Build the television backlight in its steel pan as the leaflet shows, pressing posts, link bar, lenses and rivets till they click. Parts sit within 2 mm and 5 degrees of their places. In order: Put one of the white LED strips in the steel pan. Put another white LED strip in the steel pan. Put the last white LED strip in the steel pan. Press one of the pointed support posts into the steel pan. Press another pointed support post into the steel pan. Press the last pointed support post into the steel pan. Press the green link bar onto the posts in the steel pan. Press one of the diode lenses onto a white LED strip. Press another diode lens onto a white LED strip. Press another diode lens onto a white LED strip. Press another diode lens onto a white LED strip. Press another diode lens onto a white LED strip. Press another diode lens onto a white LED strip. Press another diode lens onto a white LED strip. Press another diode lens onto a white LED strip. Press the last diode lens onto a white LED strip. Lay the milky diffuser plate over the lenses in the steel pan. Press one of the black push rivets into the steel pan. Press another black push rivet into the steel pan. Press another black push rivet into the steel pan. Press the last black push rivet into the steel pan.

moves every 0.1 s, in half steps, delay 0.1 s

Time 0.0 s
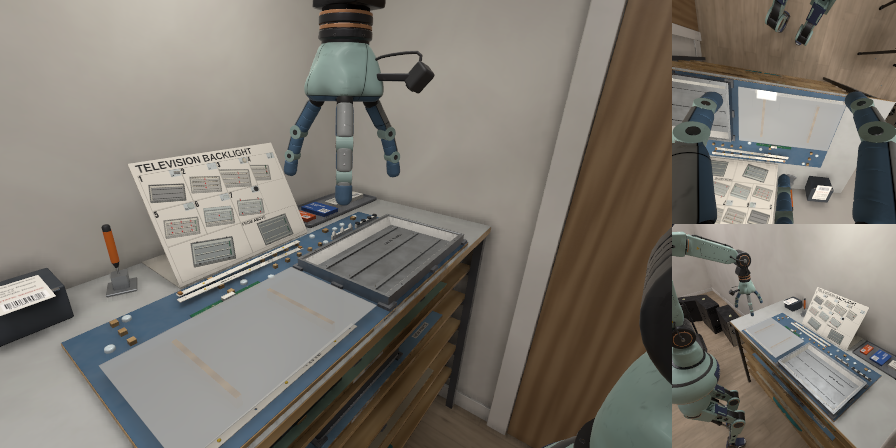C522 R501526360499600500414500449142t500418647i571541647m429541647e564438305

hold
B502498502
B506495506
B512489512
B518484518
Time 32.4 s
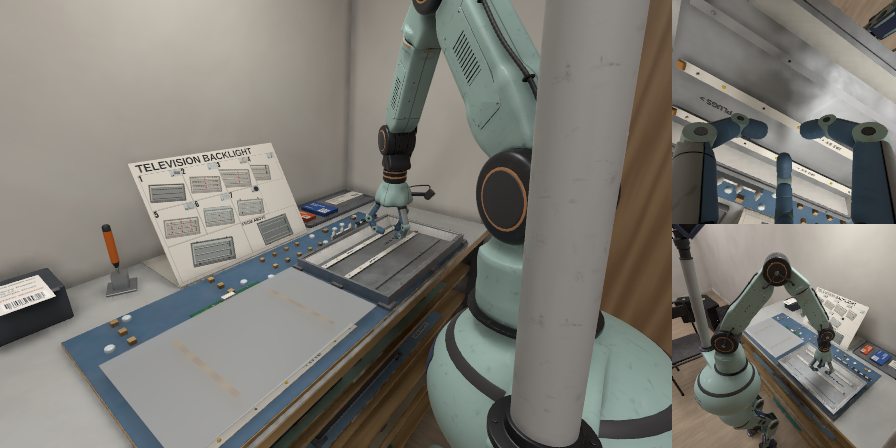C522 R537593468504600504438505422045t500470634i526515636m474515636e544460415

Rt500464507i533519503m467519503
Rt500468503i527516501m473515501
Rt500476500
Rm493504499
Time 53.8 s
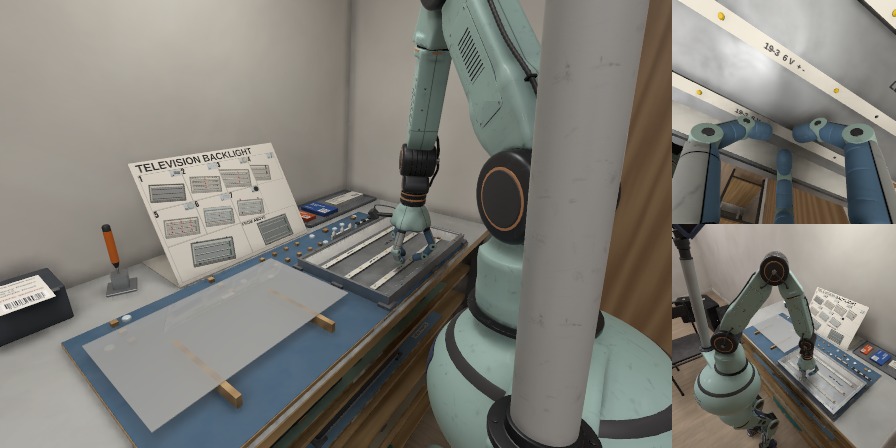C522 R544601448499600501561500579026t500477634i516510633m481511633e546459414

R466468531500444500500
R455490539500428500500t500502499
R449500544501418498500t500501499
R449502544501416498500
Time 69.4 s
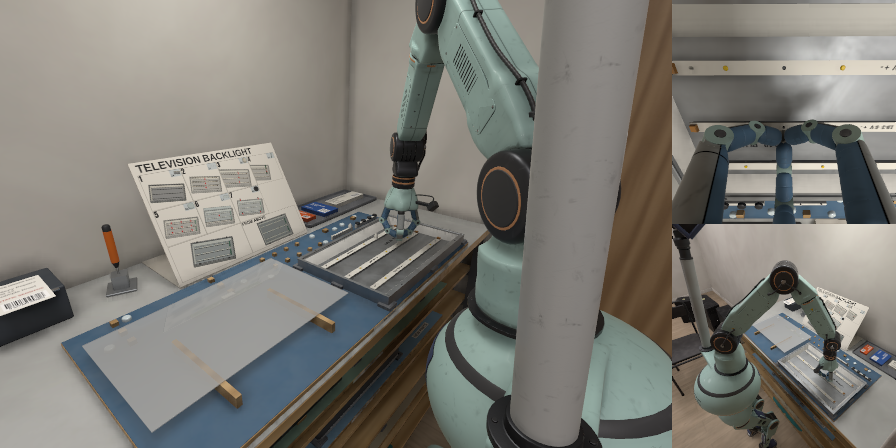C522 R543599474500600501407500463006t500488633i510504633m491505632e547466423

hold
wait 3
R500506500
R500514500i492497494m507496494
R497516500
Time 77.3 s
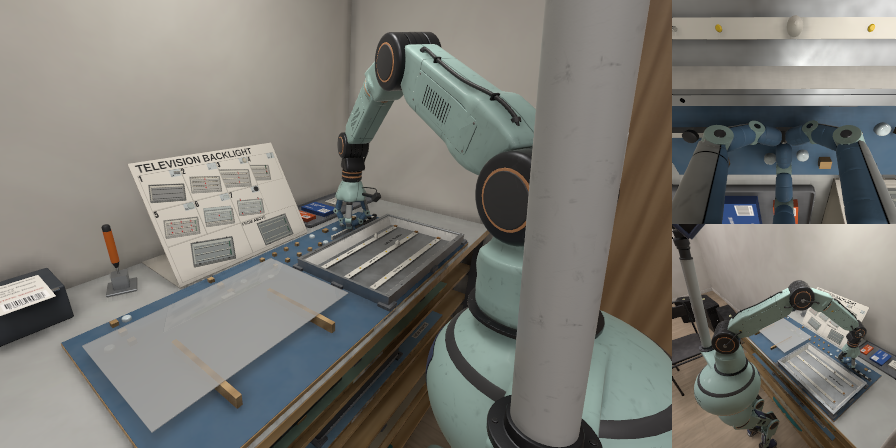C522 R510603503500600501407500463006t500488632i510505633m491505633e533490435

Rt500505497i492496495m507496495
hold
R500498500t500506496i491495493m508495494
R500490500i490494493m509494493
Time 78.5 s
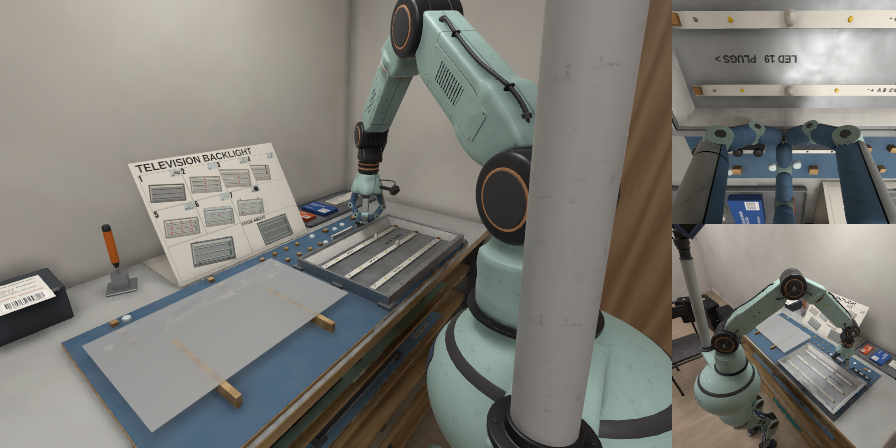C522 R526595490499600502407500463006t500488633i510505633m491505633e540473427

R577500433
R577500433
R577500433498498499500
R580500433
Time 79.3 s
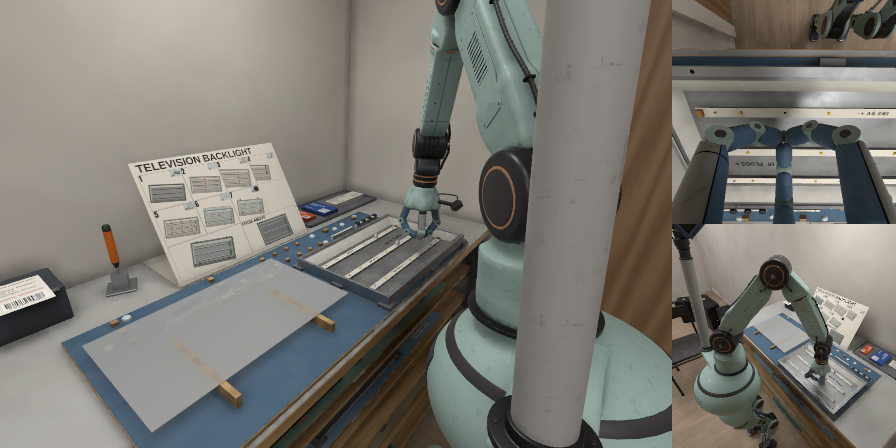C522 R556596464499600502407500463006t500488633i510505633m491505633e554460418

R506520495
R500510500
hold
R500500500
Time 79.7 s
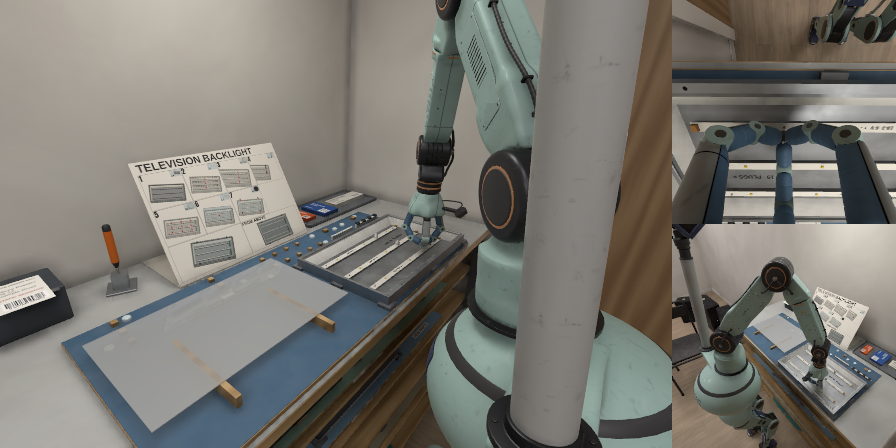C522 R557599463500600501407500463006t500488633i510505633m491505633e554461419

hold
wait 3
R500508500
R497514500
R497514500
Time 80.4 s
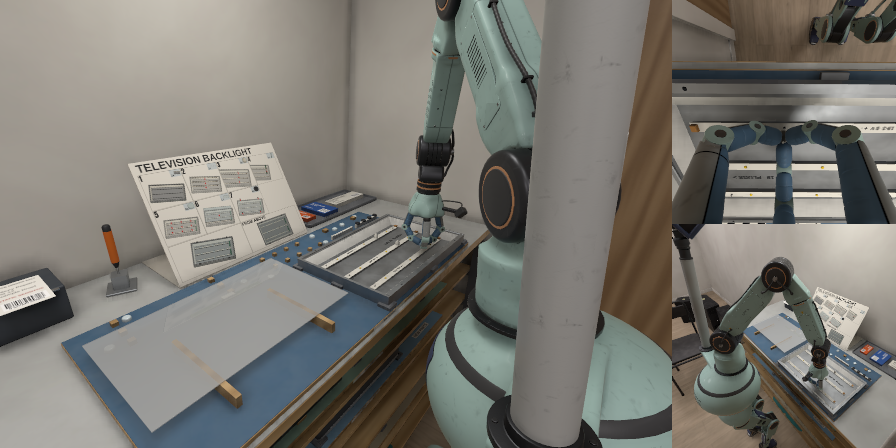C522 R557600463500600501407500463006t500488633i510505633m491505633e554462420

R500512500
R500510500
R500508500
hold
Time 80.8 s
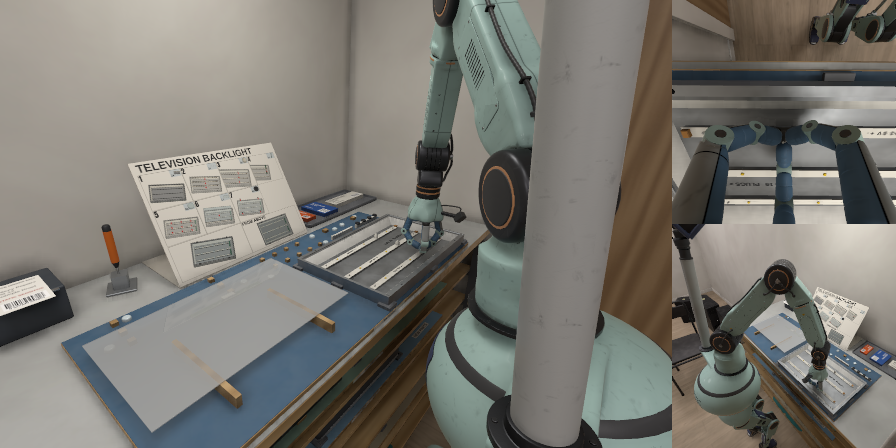C522 R557603463500600501407500463006t500488633i510505633m491505633e554464422

hold
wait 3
R500502500
R500506500
R500510500
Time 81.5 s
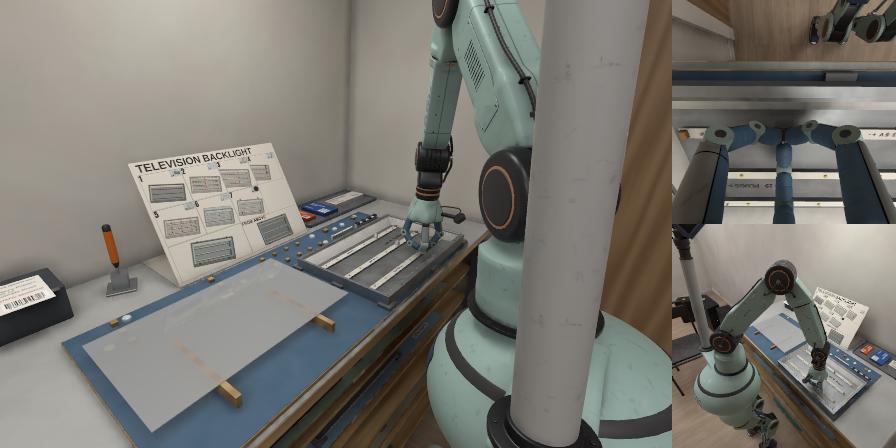C522 R557603463500600501407500463006t500489633i510505633m491505633e554464422

R500516500
R500520500
R500524500
R500528500
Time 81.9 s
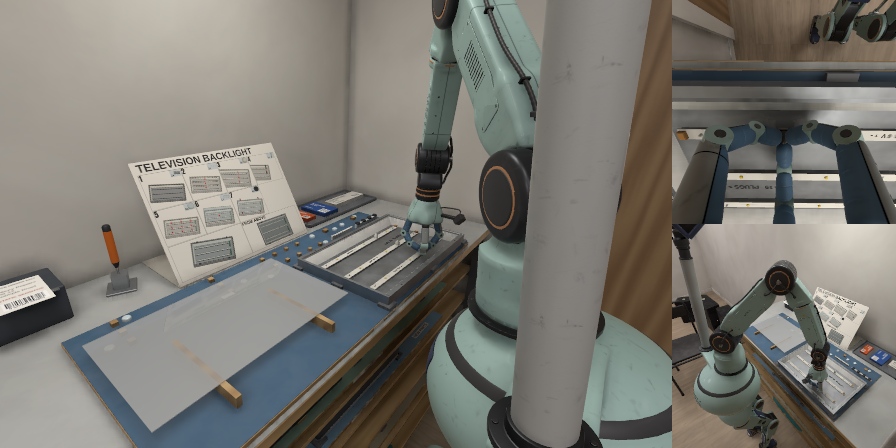C522 R557604463500600501407500463006t500488632i510505632m491506632e554464423

R500532500
R500532500
R500528500
R498518499
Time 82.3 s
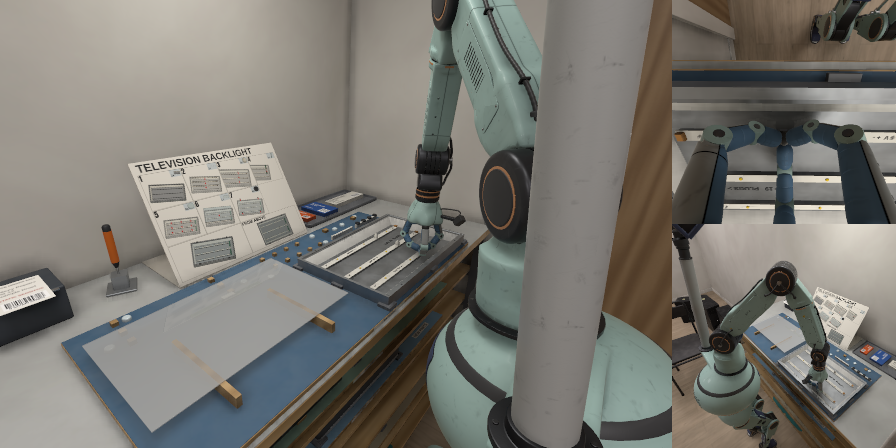C522 R557605463500600502407501463007t500488630i511505630m491506630e554465423

R498506499
R500498500
R500494500
R500494500
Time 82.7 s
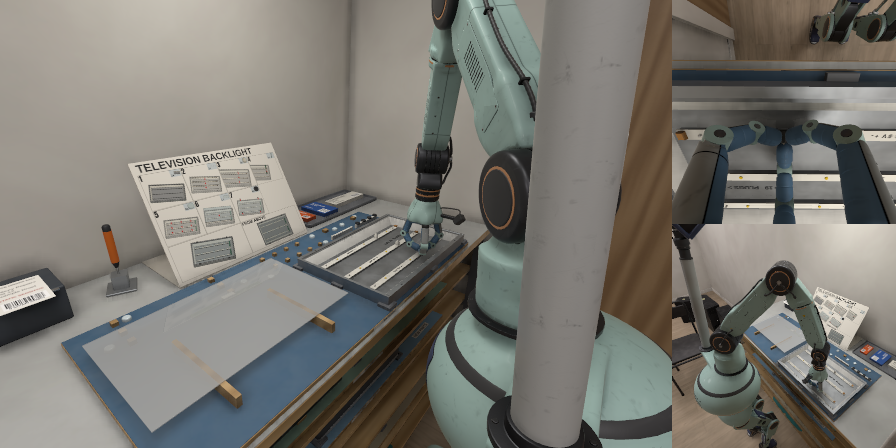C522 R557604463500600501407500463006t500489632i510505632m491506632e554464422

hold
Rt500509493i488494490m511493490
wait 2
R500498500t500504497i493497496m506496496
R500500500t500500501i499500500m500499500
Rt500498500i502501500m498501500
R500498500t500495500i504502500m496502500
R500490500t500491499i508505499m492505499
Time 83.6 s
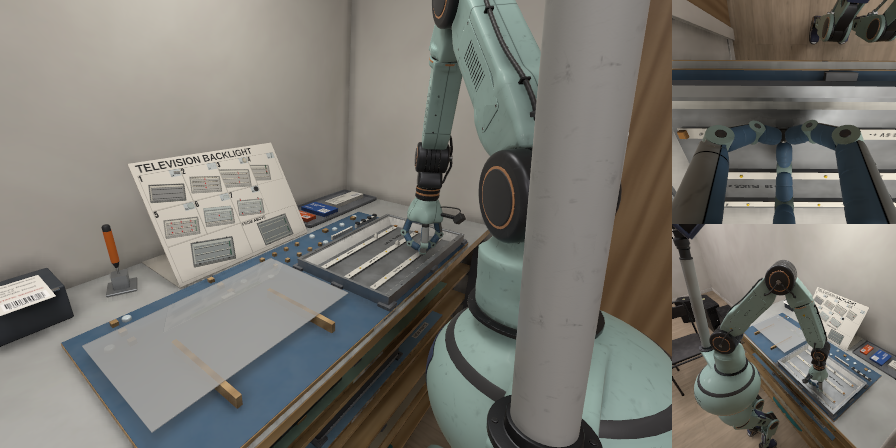C522 R557603463500600501407500463007t500488634i510505634m491506633e554464422

R501478498t500494499i506504499
R501470498m495502500
R500466500i501502500m498501500
R500472500i500501500
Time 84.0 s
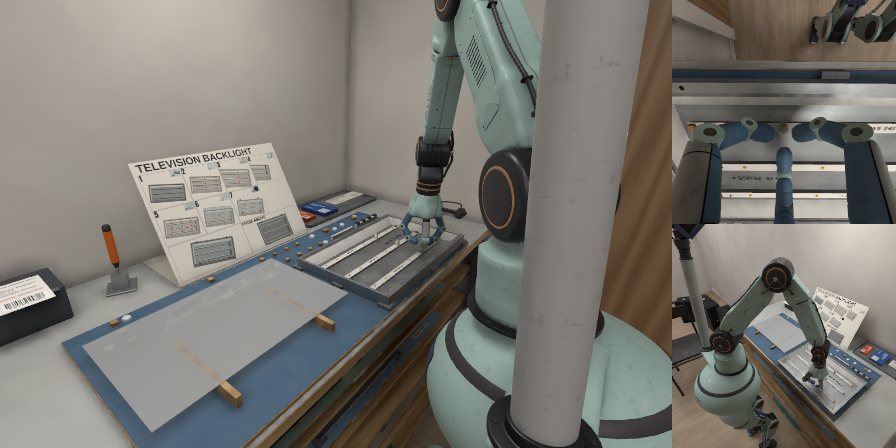C522 R557599463500600501407500463022t500481633i517509633m484510632e554461419

R500478500
R500488500
hold
hold
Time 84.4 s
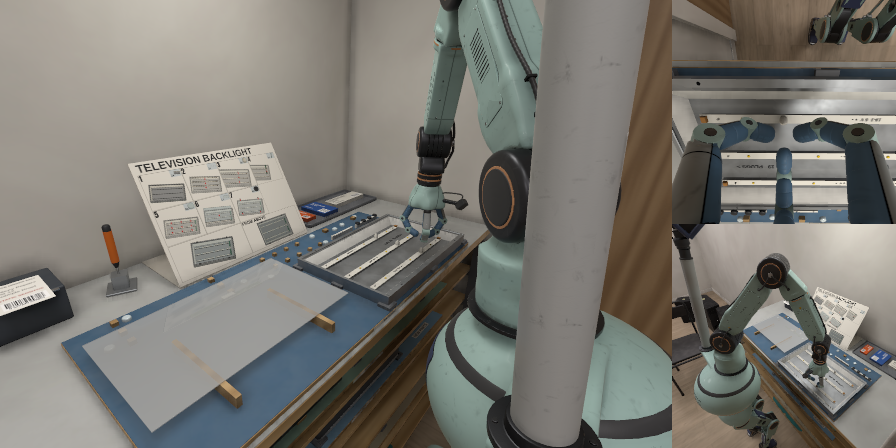C522 R557594463500600501407500463023t500480632i517510633m483510632e554458416

R500500500
hold
Rt500493506i506504506m494503506
Rt500475515i523513515m477513515
Rt500457516i539523516m461522516
Rt500451509i546526508m454526508
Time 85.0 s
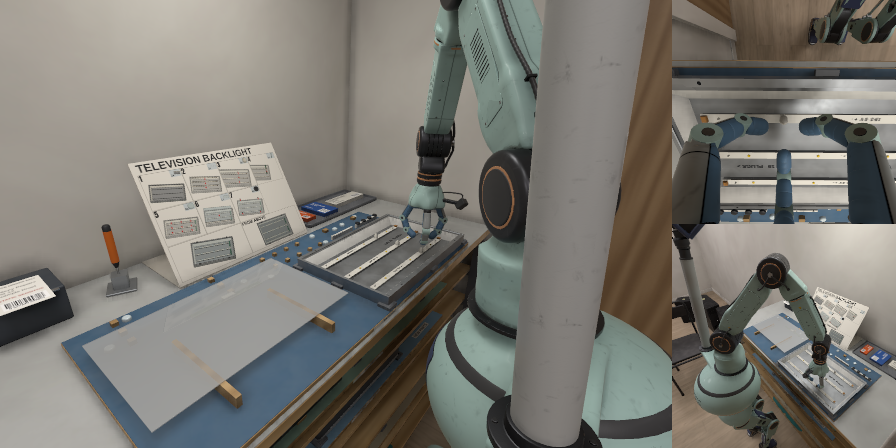C522 R557594463500600501407500463069t500457647i537521647m463521647e554458416

Rt500463500i534520500m466520500
Rt500478497
hold
Ri502501499
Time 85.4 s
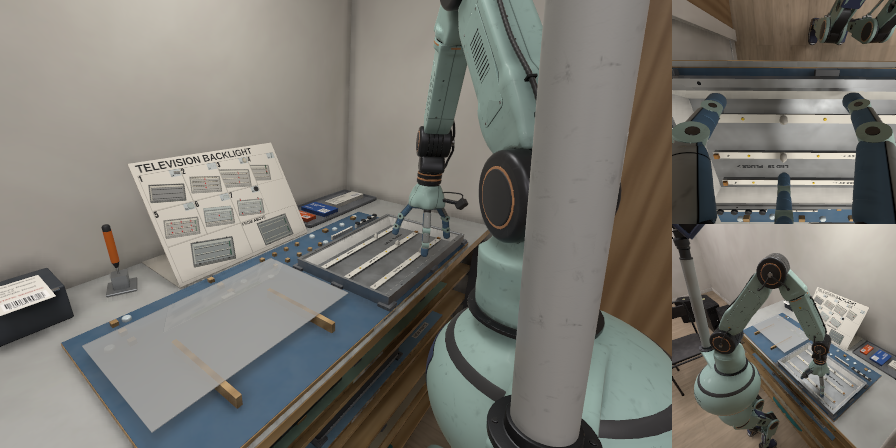C522 R557594463500600501407500463142t500420647i570540648m431540647e554458416

R500498500
R497486498
R489474494500498500500
R463478482498490499500
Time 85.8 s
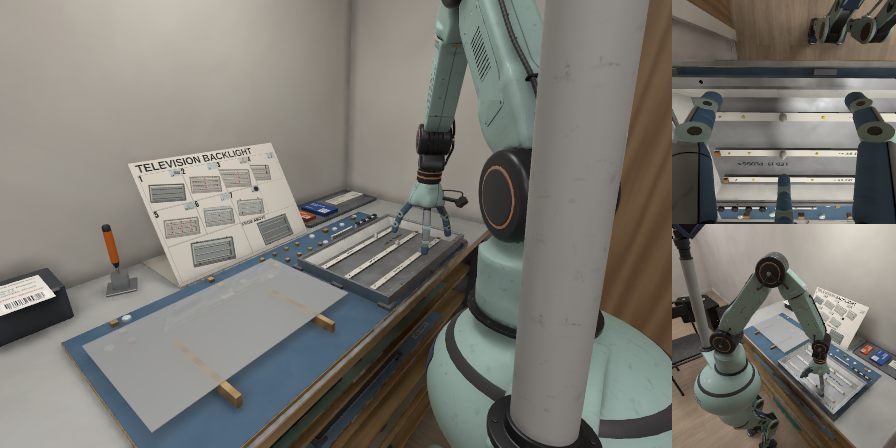C522 R556591463500600501407500462142t500418647i571541647m430541647e554457413

R435490470498484499500
R415498459498480499500
R406500455498478499500
R404500454498478499500
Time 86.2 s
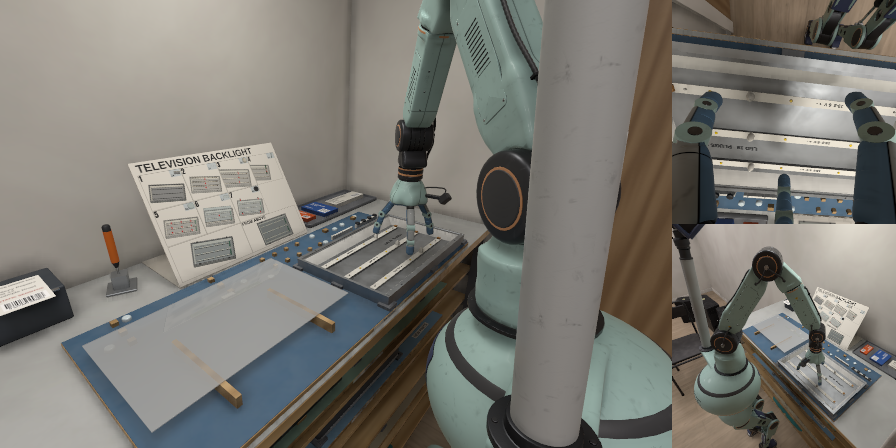C522 R541590456501600500413501451142t500418647i571541647m430541647e548455409

R404498454497476498500
R404498454496476499500
R403500452497476500500
R404502454497476500500
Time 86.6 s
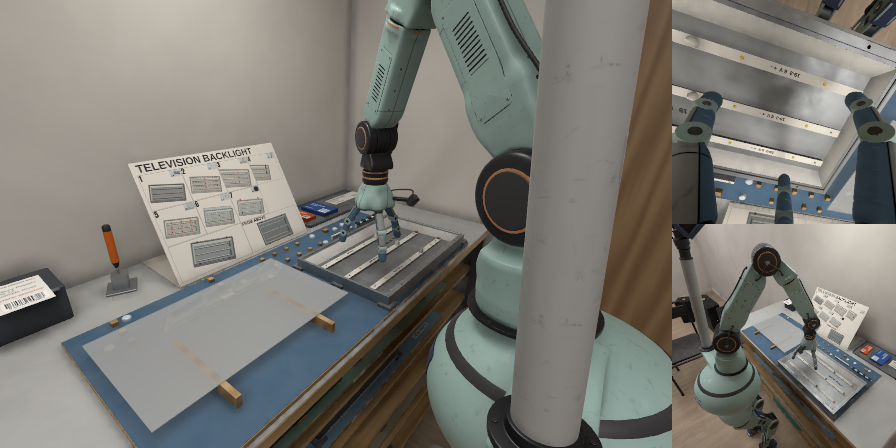C522 R520589445503600499423502436142t500418647i571541647m430541647e538454403

R406500455497476500500
R404500454496478499500
R404500454496478499500
R406502452496476502500
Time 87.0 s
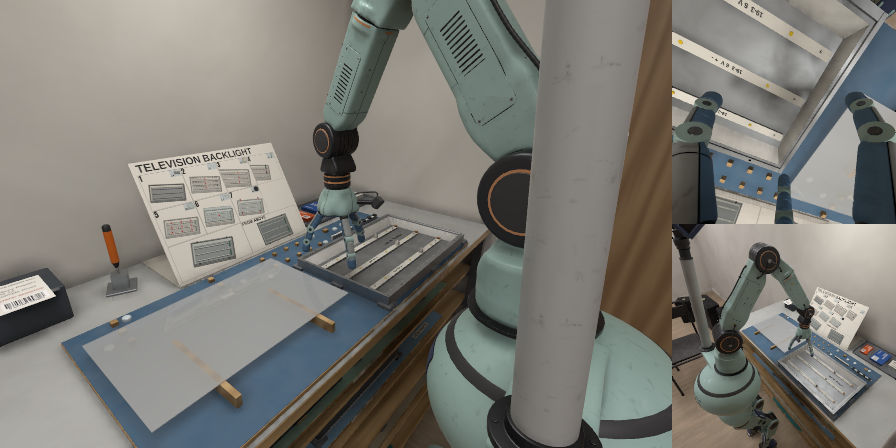C522 R499590434505600498435501424142t500418647i571541647m430541647e528455399

R404500454496476502500
R403500452496478499500
R404500454496478499500
R404502454496476502500
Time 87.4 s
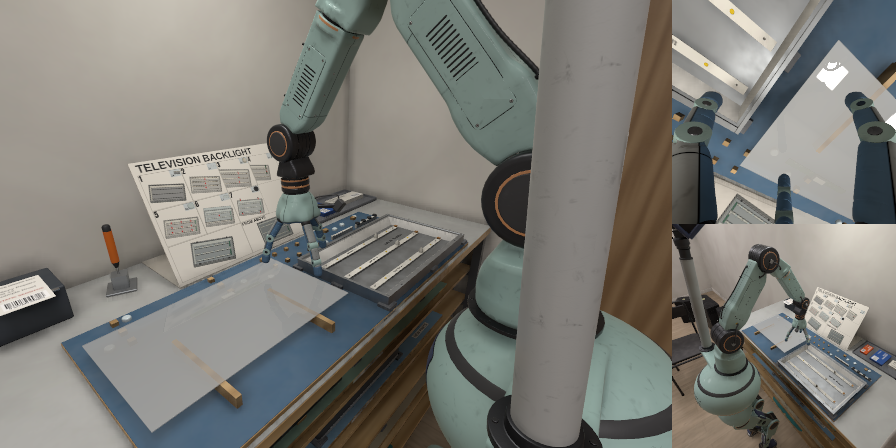C522 R475590422507600496452499412142t500418647i571541647m430541647e516460393

R406500455496476502500
R404500454497476500500
R404502454496478499500
R406502455494478501500
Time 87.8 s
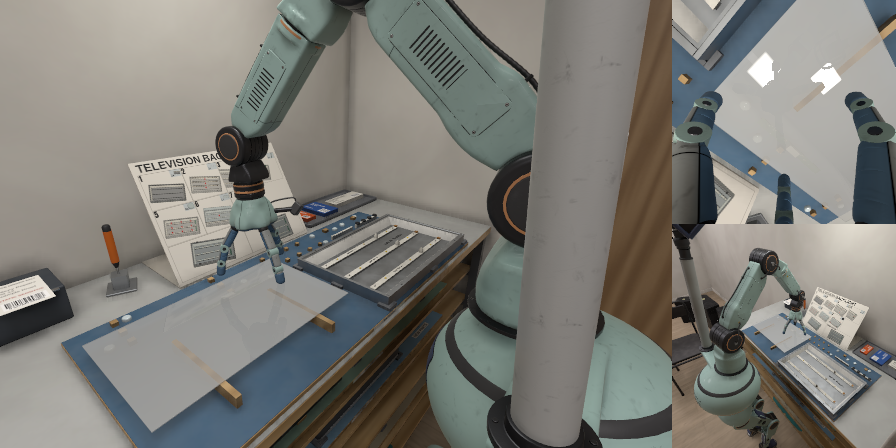C522 R457590413508600495467498406142t500418647i571541647m430541647e508464390

R406500455496478502500
R416502458497480500500
R431506465497482500500
R458516480
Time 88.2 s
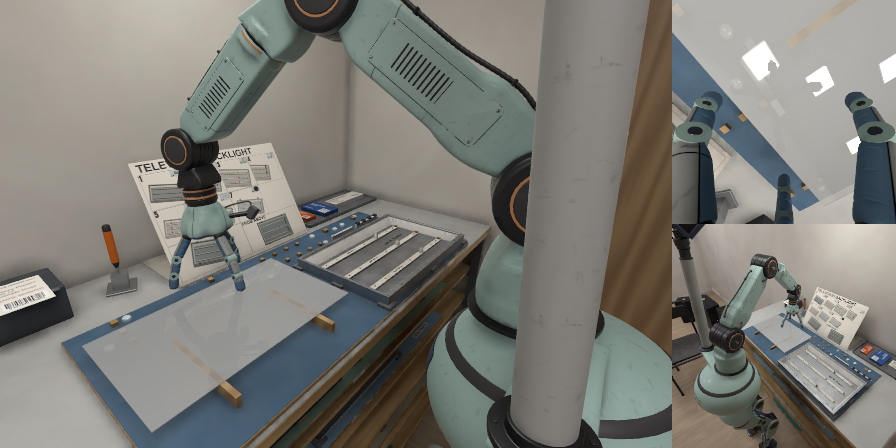C522 R437590403509599494482495402142t500418647i571541647m430541647e497473386

R483522492499496502500
R496516499
hold
hold
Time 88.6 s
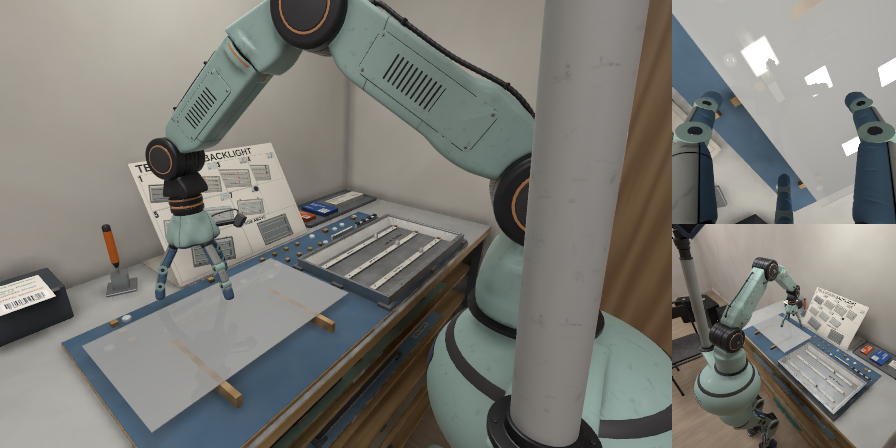C522 R433593401509599493486494401142t500418647i571541647m430541647e493478385

R502500501
hold
hold
hold
R500512500
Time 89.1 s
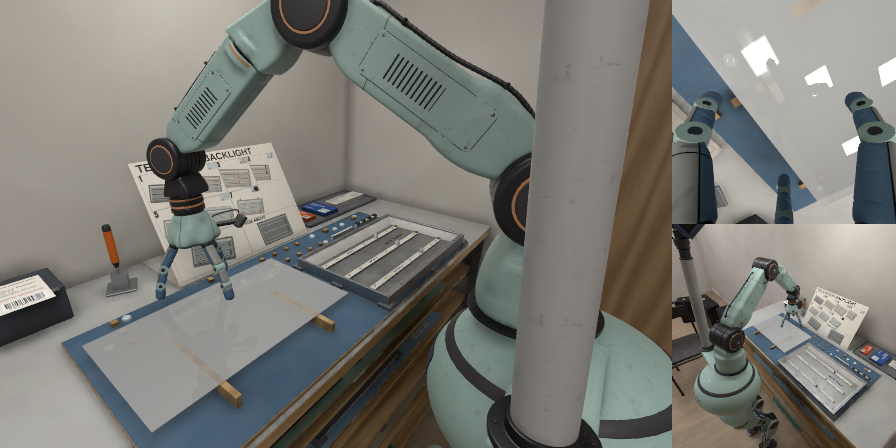C522 R434593402509599493486494401142t500418647i571541647m430541647e493478385

R500522500
R500528500
R503526500
R511516493
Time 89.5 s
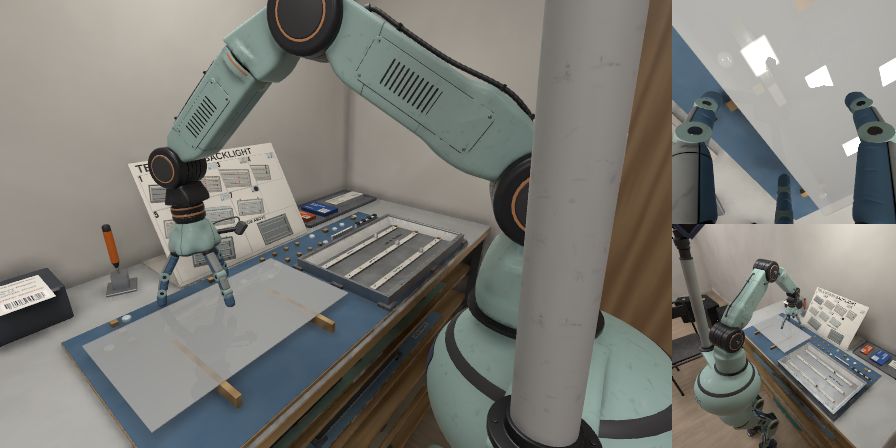C522 R434598402509599493486494401142t500418647i571541647m430541647e492480386

R519504485
R528500476
R539500469
R541498466
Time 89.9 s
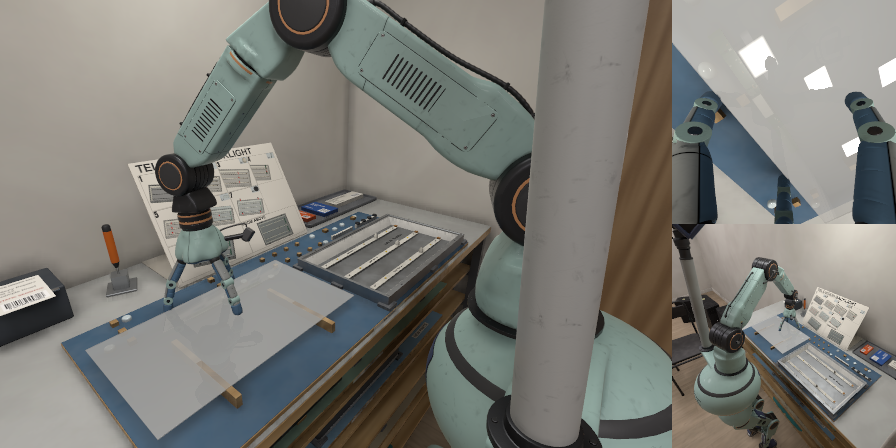C522 R440599397509599493486495401142t500418647i571541647m429541647e494476384

R543500465
R543500465
R540500468
R531500476
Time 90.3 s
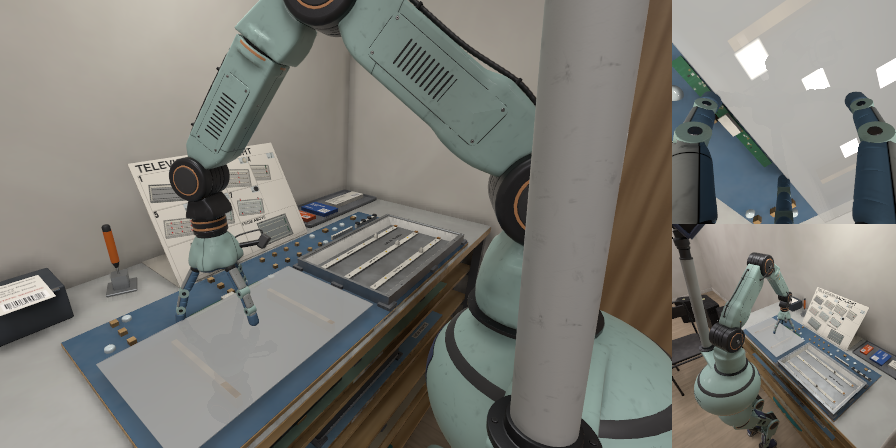C522 R449600389509599493486495401142t500418647i571541647m429541647e497470381

R522500484
R511500493
R501498498
R496490502
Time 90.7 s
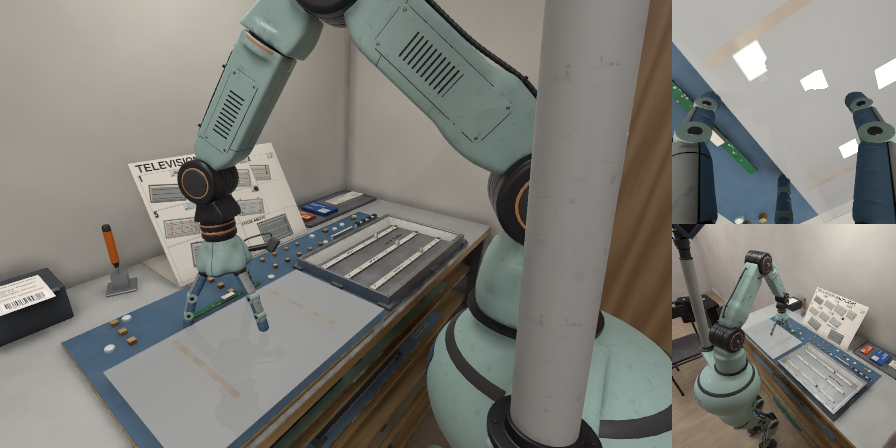C522 R452599387509599493486494401142t500418647i571541647m429541647e499469380

R494482505
R495476504
R499474502
R500484500
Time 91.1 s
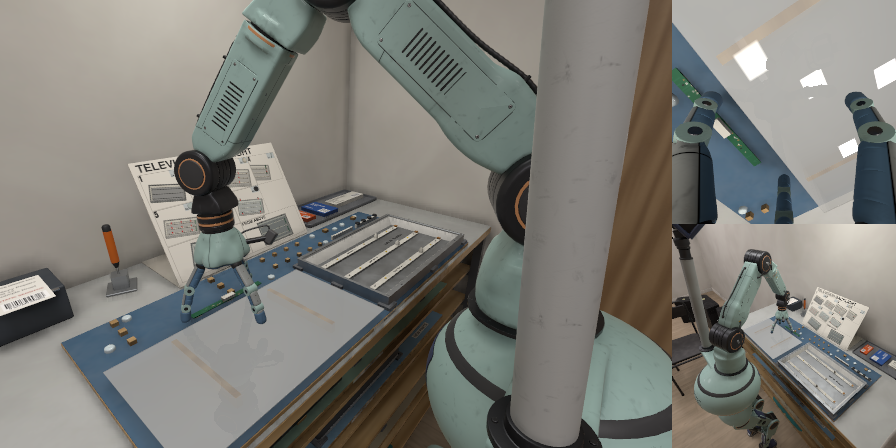C522 R451595388509599493486494401142t500418647i571541647m429541647e500467380

hold
hold
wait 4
R499486502t500512500i490494500m510494500
R499472502
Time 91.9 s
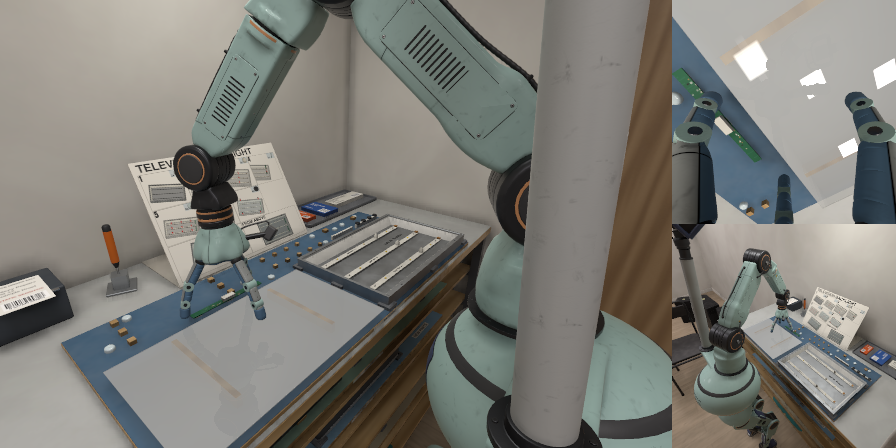C522 R451594388509599493486494401142t500418647i571541647m429541647e501466379

R499478502499500502500t500510499i491495499m509495499
R498488503499498502500t500507499i492495499m508495499
R498494506499496502500t500506500i491495500m509495500
R498496506499494502500t500506500i490494500m510494500
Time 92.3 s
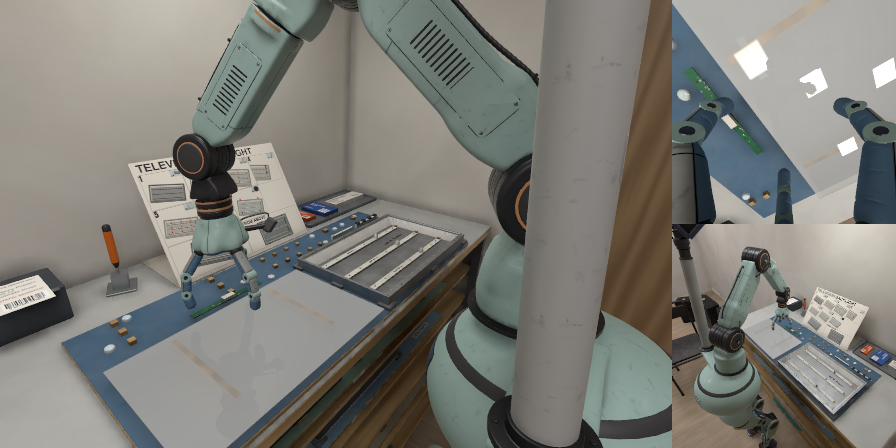C522 R451590388508599493486494401120t500431647i559534647m441534647e503464379

R498496503499496502500t500506500i490494500m510494500
R498494503499496502500t500507500i490494500m510494500
R499494504500496503500t500507500i490494500m510494500
R498494506499496504500t500508500i490494500m510494500
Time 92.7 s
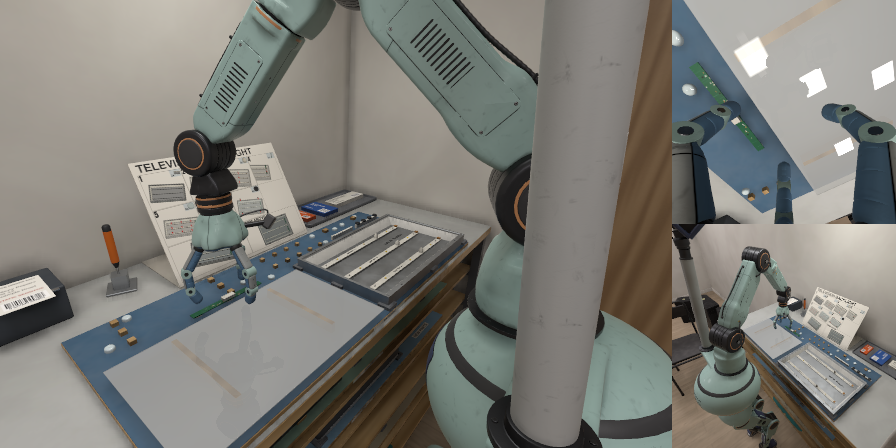C522 R450588389507599492490493401097t500439647i547527647m453527647e504464380

R496494505498496503500t500508500i490494500m510494500
R496494505499496502500t500509500i489494500m510494500
R498496506499496502500t500509500i489494500m511494500
R498496506499494502500t500511500i489494500m511494500
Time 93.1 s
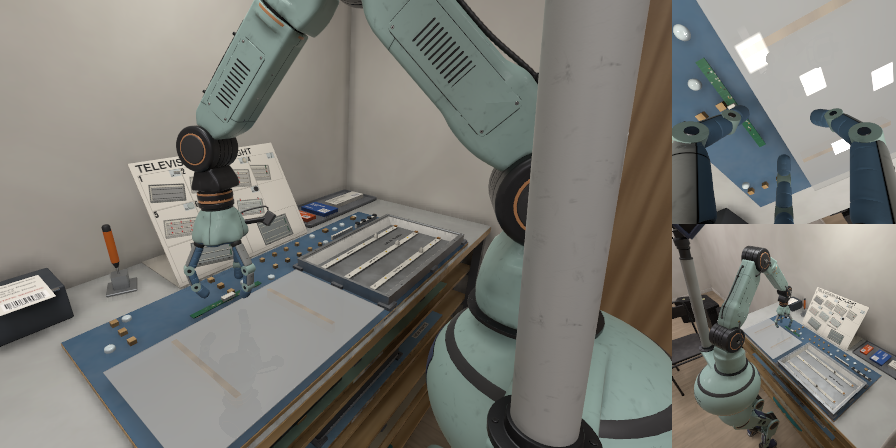C522 R449587391505599491493492401072t500449647i535520647m465520647e505463380

R497498508500494503500t500512500i489494500m511494500
R495500506499494504500t500512500i490494500m510494500
R495500506499494504500t500513500i495497500m505497500
R497500508499492504500t500513500i496498500m505497500
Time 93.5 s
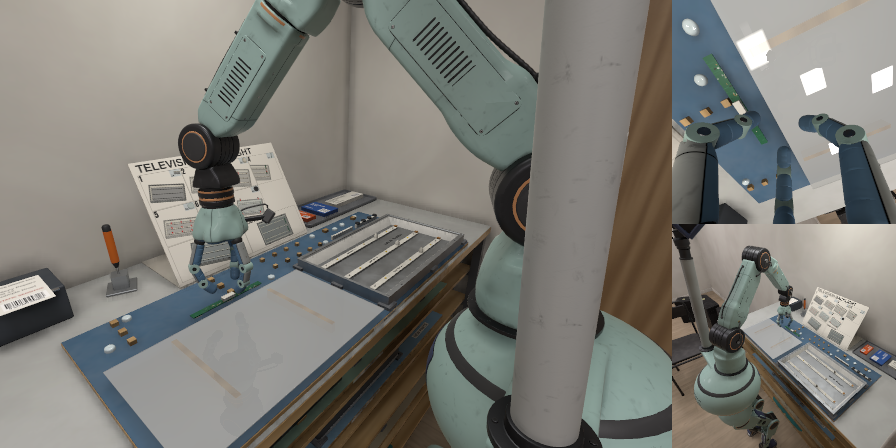C522 R449587392503600491498491400044t500463647i523513647m477513647e505463381

R497500508498492503500m501499500
R497500508498494503500t500505498i491495497m509495497
R495500509499494504500t500504500i499499500m501499500
R495500509500494503500t500507497i492495496m508495496
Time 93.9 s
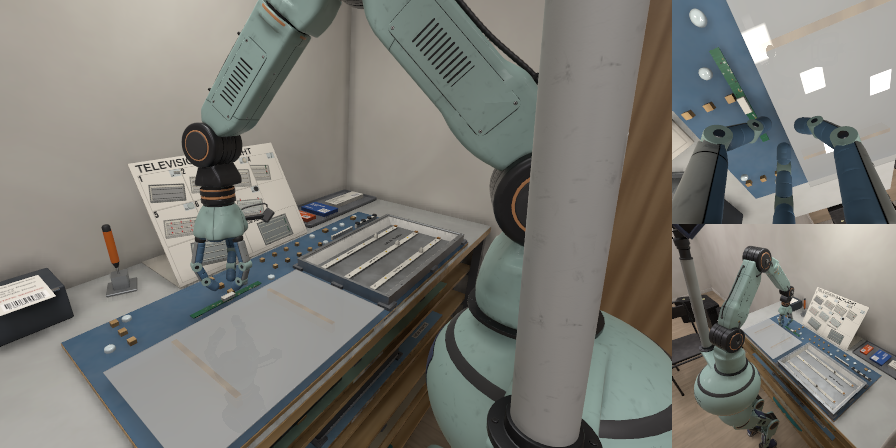C522 R448587394501599490504490401025t500476646i516509646m484509646e506463382

R497500508500494503500t500502501i503502501m497502501
R495500506499492504500
R495500506499492504500
R497500508499494504500
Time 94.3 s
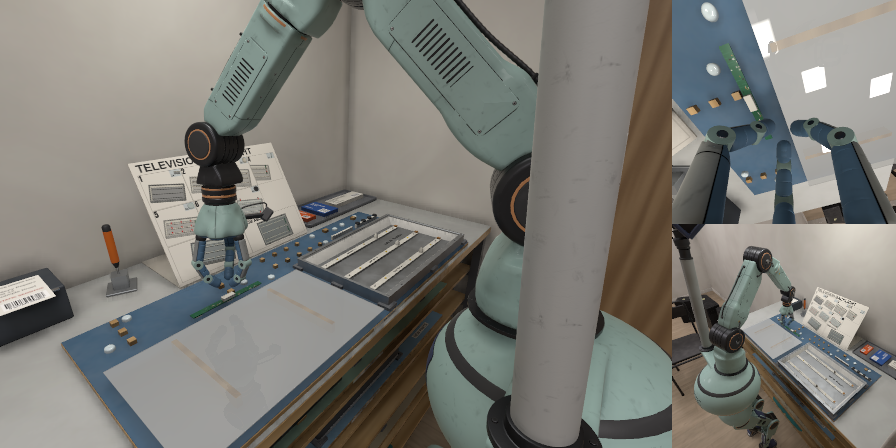C522 R447587395499599490509490401023t500479646i516509646m484509646e506463383

R495500509498494503500
R495500509498494503500
R497500508499494504500
R497500508499492504500
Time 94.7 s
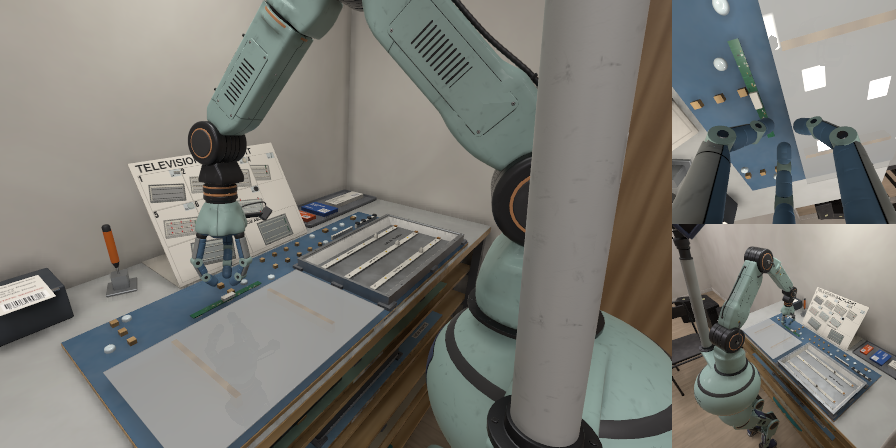C522 R446587397497599488514489402026t500479647i518511647m482511647e506463384

R497500508500492503500
R495500506500494503500
R495500506499494504500
R497500508499494504500
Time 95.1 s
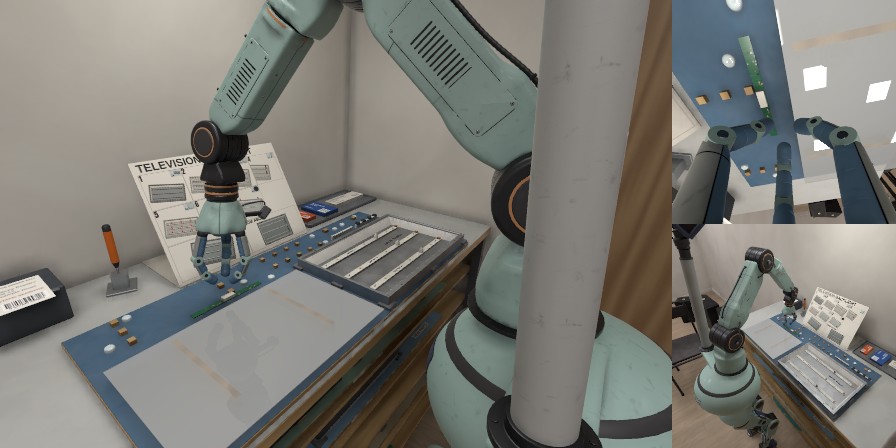C522 R445587399495599488520489403026t500479647i518511647m482511647e506464385

R497500508499494504500
R494502511499492504500
R490512520498484509500
R486524527500478513500
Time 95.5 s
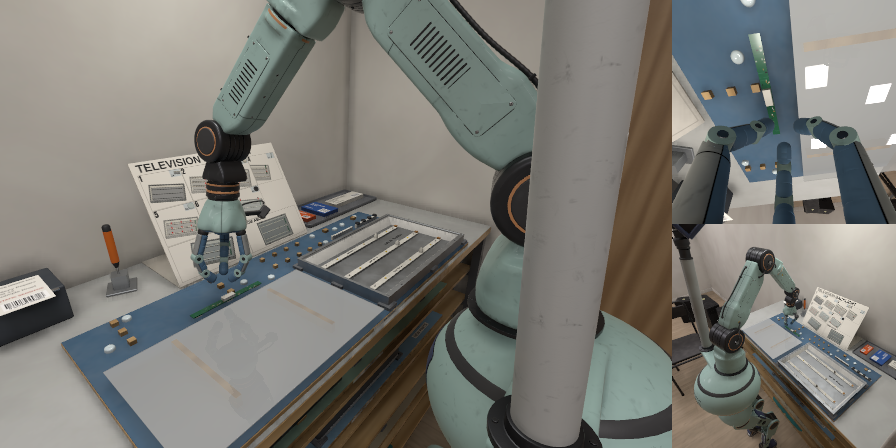C522 R444587401492599487525489404026t500479647i518511647m482511647e506464386

R490534520500484510500
R497540508499492504500
R499536502
R500528500
